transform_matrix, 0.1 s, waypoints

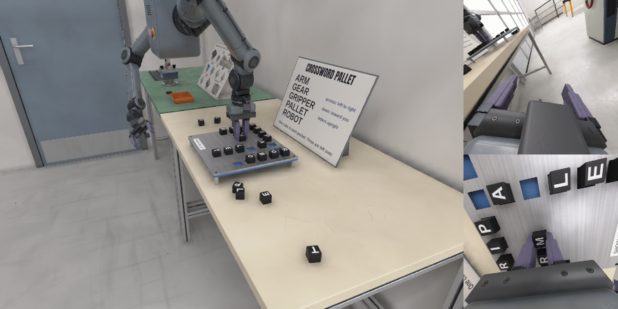R 129 -455 896, 0 0 -100, -100 0 0, 24. L -191 -19 769, 8 -98 -20, -80 6 -60, 94. Base. Camera -263 -1388 1324, 32 84 -45, 93 -36 -2
right matrix: 0.003 -1.000 -0.001 0.129 -1.000 -0.003 0.003 -0.455 -0.003 0.001 -1.000 0.896; gripper: 0.024
left matrix: -0.601 -0.795 0.081 -0.191 -0.207 0.057 -0.977 -0.019 0.772 -0.604 -0.199 0.769; gripper: 0.094
base: 0.000 0.000 0.000

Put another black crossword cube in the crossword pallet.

right matrix: 0.002 -1.000 0.001 0.129 -1.000 -0.002 0.005 -0.456 -0.005 -0.001 -1.000 0.896; gripper: 0.031
base: -0.001 0.000 0.000
